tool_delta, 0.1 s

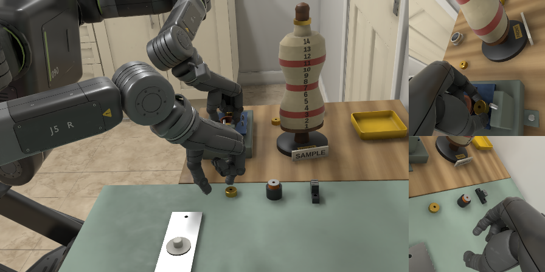R -20 416 599, 0 100 1, 88 0 47, 15, tips 15 26 124, 15 68 126, 7 43 74, -10 40 66, -21 39 60. L 4 458 880, 0 100 -1, -89 -1 -45, 8, tips 13 -30 124, 15 -62 126, 6 -44 67, -10 -40 59, -21 -40 54. Base. Camera 518, -5 48 88, 99 10 0

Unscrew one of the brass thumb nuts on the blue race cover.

R500500500500500500501t500500500i500500500m500500500r500500500l500500500 L500501499501499466492t501499499i501501500m500500502r500500501l500500500 B500500500
